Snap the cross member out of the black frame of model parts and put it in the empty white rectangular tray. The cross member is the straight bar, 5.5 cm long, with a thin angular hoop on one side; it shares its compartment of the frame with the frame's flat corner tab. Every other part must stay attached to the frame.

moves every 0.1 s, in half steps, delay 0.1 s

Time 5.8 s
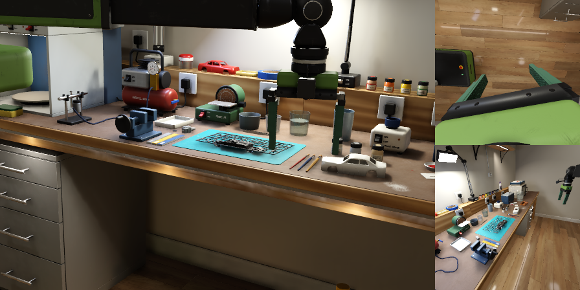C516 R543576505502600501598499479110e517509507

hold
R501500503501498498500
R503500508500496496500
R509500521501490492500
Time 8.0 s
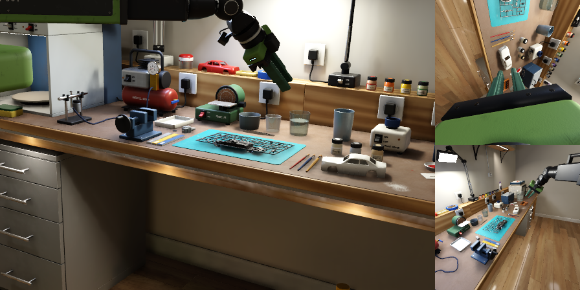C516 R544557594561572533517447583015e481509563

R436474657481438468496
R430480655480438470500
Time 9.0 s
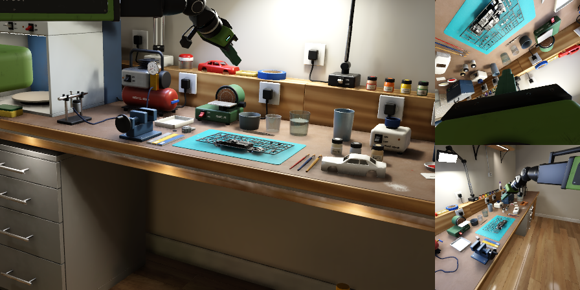C516 R513551653548564561432482572000e461509597

R424494592489458478500
R435494575492464482500
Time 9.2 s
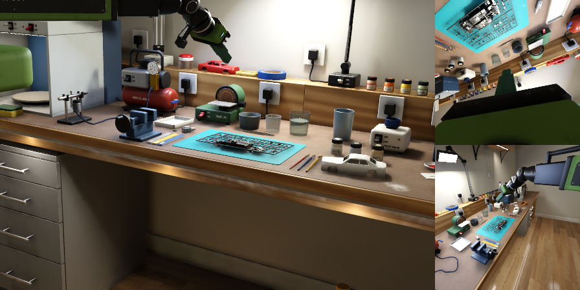C516 R507551661544563564423490563000e458509602

R445496560495470487500
R458496544496478490500
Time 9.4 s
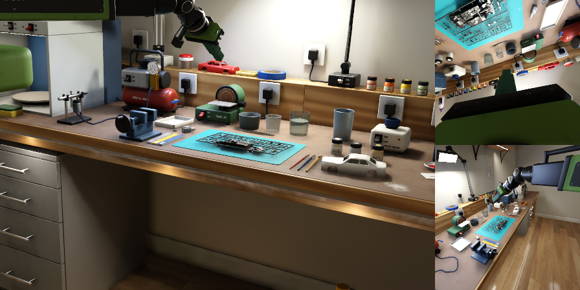C516 R502550667541562567417495555000e455509606

R471498529497486492500
R482498518498492495500
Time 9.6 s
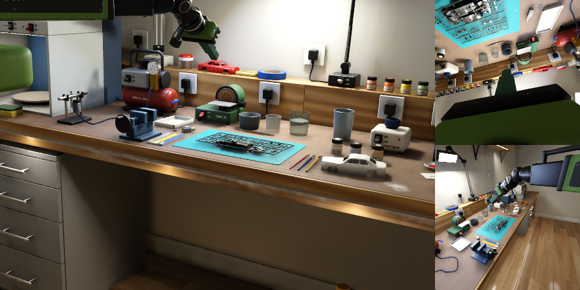C516 R498550670538562568414498550000e453509608

hold
hold
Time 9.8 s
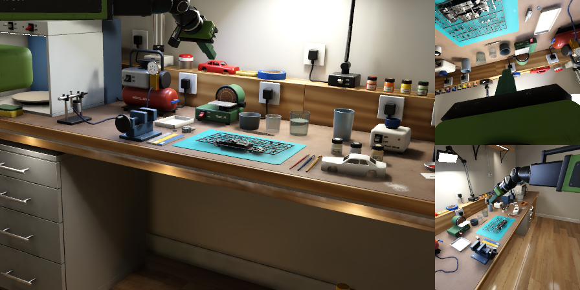C516 R497550672538562569412500548000e452509610

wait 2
R500502500
R500510500e503510499
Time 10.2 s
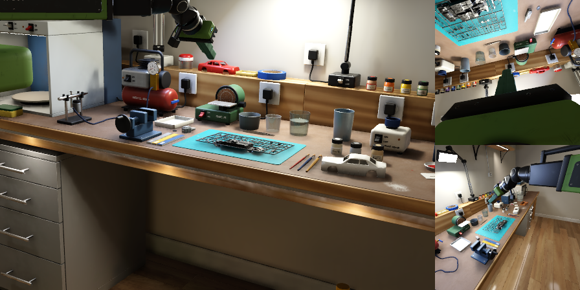C516 R497550672538562569412500548000e452509610

R500520500e503522499
R500534500e501536498
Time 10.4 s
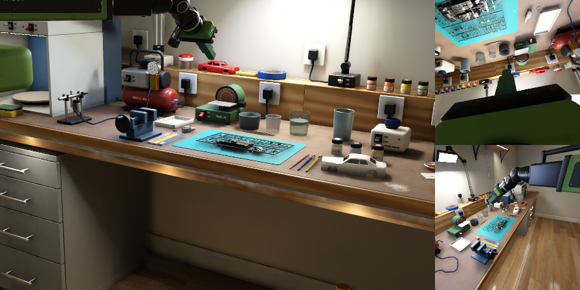C516 R497551672538562569412500548000e452510610

R500546500e503546499
R500560500e504554502
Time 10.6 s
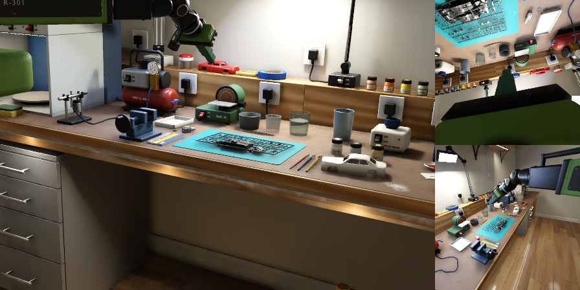C516 R497553672538562569412500548000e452511610

R500570500e505560504
R500574500e507562505
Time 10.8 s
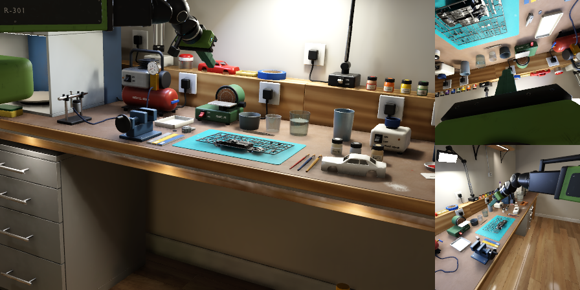C516 R497558672538562569412500548000e452515610

R500572500e506562502
R500570500e504562502
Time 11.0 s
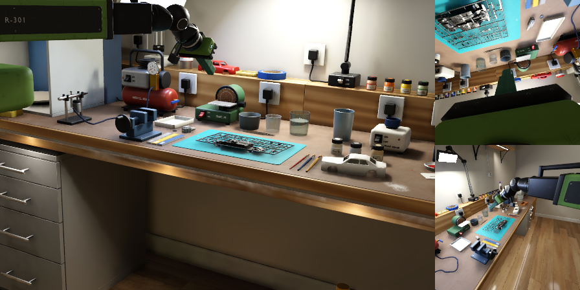C516 R497563672537563568412500548000e452520610

R500568500e502562501
R500568500e503562499
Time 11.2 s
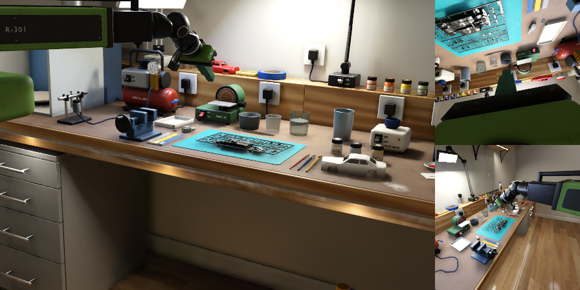C516 R497568672537563568412500548000e452525611

R501570498e504562502
R501570498e504562502
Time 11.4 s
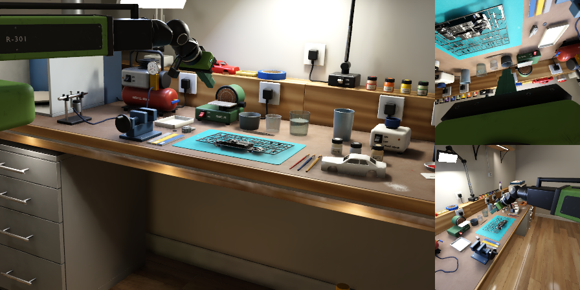C516 R497574672537563568412500548000e452530611

R501568498e502562501
R500568500e502562501
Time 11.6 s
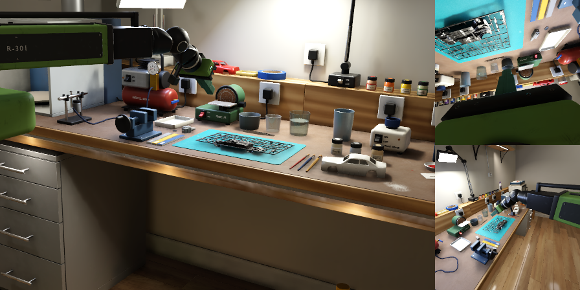C516 R497580672537563568412500548000e452537611

R500566500e502562501
R500568500e502562501
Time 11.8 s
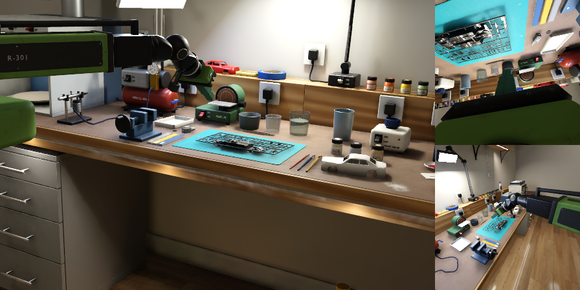C516 R497584672537563568412500548000e452540611

R500566500e503562499
R500566500e502562501
